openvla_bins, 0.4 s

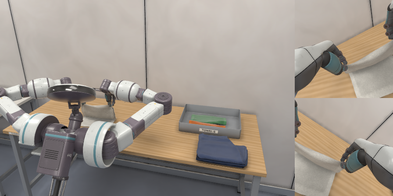R -290 49 2023, -2 86 51, 20 -50 84, 0, tips 23 52 151, 31 72 154, 5 68 153. L -518 34 2064, 12 86 49, -20 51 -84, 0, tips 23 -49 152, 30 -69 155, 6 -66 153. Base. Camera 1799, -2 -92 -40

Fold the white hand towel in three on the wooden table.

130 114 132 123 127 130 0 128 128 128 128 128 128 128 128 128 130 113 133 124 128 129 0 128 128 128 128 128 128 128 128 128 128 128 128
